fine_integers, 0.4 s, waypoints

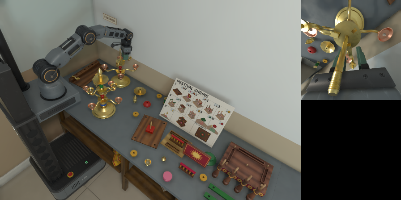R 654 -14 1002, -7 3 -100, 43 90 0, 30. Base. Camera -260 -1022 1879, 57 43 -70, 67 -73 9
65384,-1401,100192,-6743,-29877,-256,3046,0,0,0

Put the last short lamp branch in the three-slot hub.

64761,-4115,106528,-9428,-29115,-377,3046,2,0,2
